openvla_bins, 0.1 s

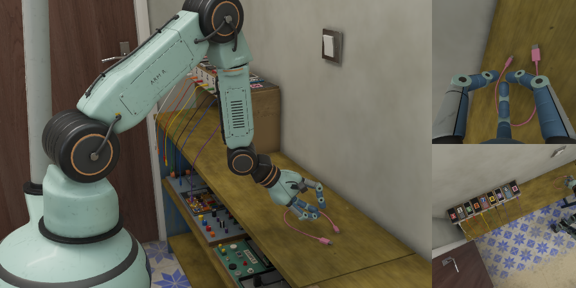R 259 170 1259, 78 56 28, -62 74 25, 11, tips 0 -18 144, 10 6 143, -10 6 143. Base. Camera 1460, -5 -93 -37

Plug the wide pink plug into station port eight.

127 128 128 127 130 126 44 128 128 128 128 128 128 128 128 128 128 128 128
